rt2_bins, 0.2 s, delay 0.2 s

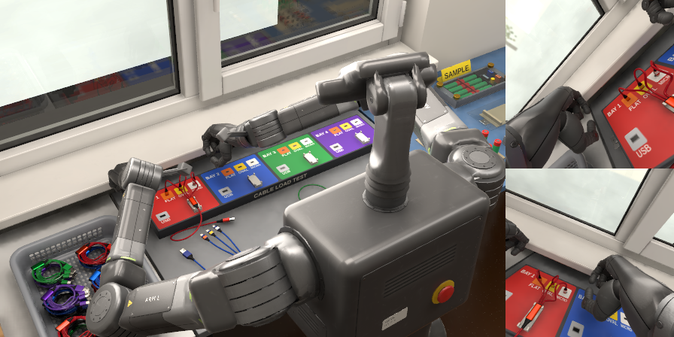R 616 -3 97, 17 34 -92, 98 -1 18, 2, tips 18 34 105, 19 58 107, 6 44 73, -10 40 66, -22 39 59. L 624 202 66, 18 6 -98, -98 15 -16, 5, tips 18 -32 106, 18 -62 108, 6 -44 74, -10 -40 66, -21 -39 60. Base. Camera -482 551 1160, 64 -39 -67, -52 -85 0

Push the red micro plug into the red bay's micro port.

0 129 128 127 128 126 128 241 128 128 128 128 128 128 128 128 128 128 128 128 128 128 128 128 128 128 128 128 128 241 128 128 128 128 128 128 128 128 128 128 128 128 128 128 128 128 128 128
